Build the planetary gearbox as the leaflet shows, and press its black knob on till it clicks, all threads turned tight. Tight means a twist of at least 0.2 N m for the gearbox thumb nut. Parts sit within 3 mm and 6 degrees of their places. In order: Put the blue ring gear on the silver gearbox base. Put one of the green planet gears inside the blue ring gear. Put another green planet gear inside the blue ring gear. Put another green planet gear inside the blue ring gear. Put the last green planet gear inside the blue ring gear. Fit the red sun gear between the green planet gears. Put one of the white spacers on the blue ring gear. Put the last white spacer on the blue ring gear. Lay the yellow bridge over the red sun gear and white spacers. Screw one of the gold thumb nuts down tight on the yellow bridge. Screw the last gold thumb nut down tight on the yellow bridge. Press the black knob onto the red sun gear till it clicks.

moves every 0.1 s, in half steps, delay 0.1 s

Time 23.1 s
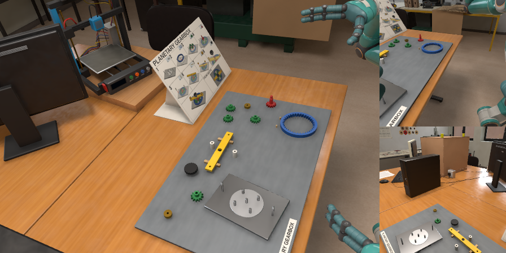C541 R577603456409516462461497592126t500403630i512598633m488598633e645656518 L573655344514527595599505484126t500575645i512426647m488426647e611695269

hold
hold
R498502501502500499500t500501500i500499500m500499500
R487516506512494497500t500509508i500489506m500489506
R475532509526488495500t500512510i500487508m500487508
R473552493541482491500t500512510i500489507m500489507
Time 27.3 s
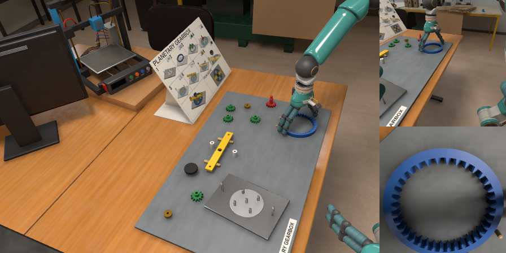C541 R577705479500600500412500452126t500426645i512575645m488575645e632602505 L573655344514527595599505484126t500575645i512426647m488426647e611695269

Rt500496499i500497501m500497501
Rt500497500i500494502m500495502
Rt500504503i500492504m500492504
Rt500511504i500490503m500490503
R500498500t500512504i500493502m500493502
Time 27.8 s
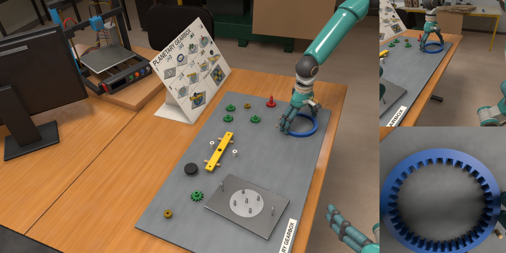C541 R577705479500600500412500452126t500424644i512569647m488569647e632602505 L573655344514527595599505484126t500575645i512426647m488426647e611695269

R500484500t500517506i500489501m500489501
R500462500
R499438502499500502500
R499426504497500503500t500515505i500488502
R500442508492496508500
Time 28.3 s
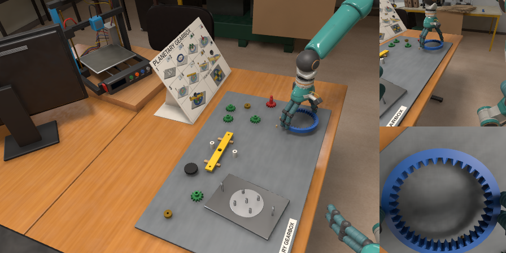C541 R577697479499600499412499452125t500426646i512568646m488568646e637603507 L573655344514527595599505484126t500575645i512426647m488426647e611695269

R499466504487494512500
R499482502483492515500
R498480507482492519500
R498476509479492522500
R494474502477492523500
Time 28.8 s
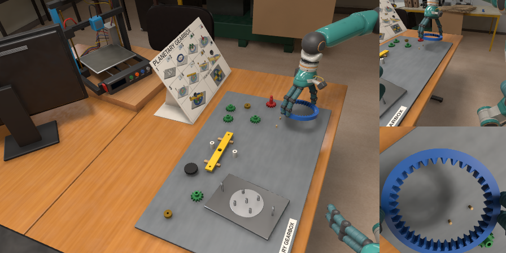C541 R576686480485598484417479448125t500425646i512568646m488568646e653641520 L573655345514527595599505484126t500575645i512426647m488426647e611695269

R484476488477490523500
R467482463486488516500
R453486440494486508500e450466499
R457490439502488501500e439440496
R466496451506492498500e445440494
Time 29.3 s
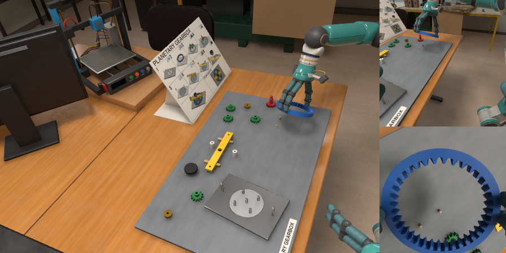C541 R568681471475592469427461444125t500425646i512568646m488568646e648641520 L573655345514527595599505484126t500575645i512426647m488426647e611695269

R475500459505494497500e446466492
R475500461505494497500e439510489 Le500502500
R469502454507494496500e423544483
R460500442509494495500e401556471
R455502431509492494500
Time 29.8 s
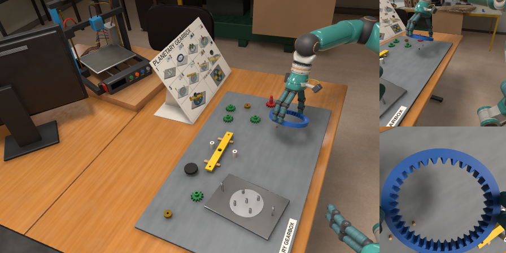C541 R560681460480595474429468437125t500425646i512568646m488568646e629644515 L573655345514527595599506484126t500575645i512426647m488426647e612695269

R450502420511490493500
R444500414513490494500
R440500408513490494500
R442500406512488493500
R442502408512488493500e404484412
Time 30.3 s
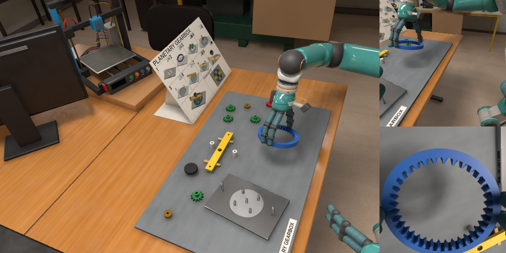C541 R546682438488598483433480428125t500425646i512568646m488568646e597652496 L573655345514527595599505484126t500575645i512426647m488426647e612695269

R442502408514490492500e413464409
R442502408516488491500e422458401
R440504408516486491500e429456389
R441508410512488493500e443468387
R443510412509492495500
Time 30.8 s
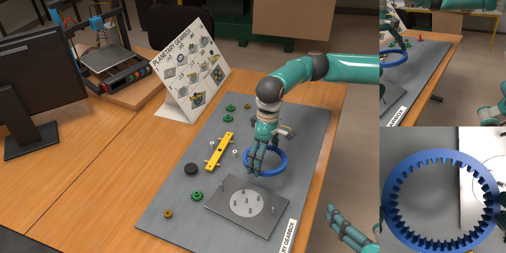C541 R530683414499600497441497419125t500425646i512568646m488568646e577642467 L573655344514527595599505484126t500575645i512426647m488426647e611695269

R447516419
R452520430
R463520448
R476514465
R487510483
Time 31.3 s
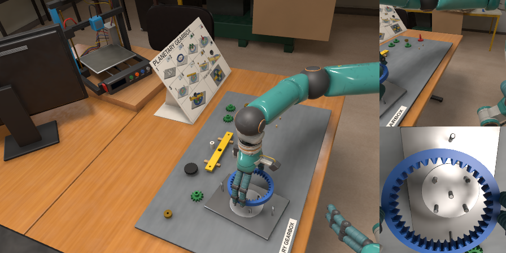C541 R519687396500600500443500418125t500425646i512568646m488568646e572641447 L573655344514527595599505484126t500575645i512426647m488426647e611695269

hold
hold
R500498500500500500500
hold
hold
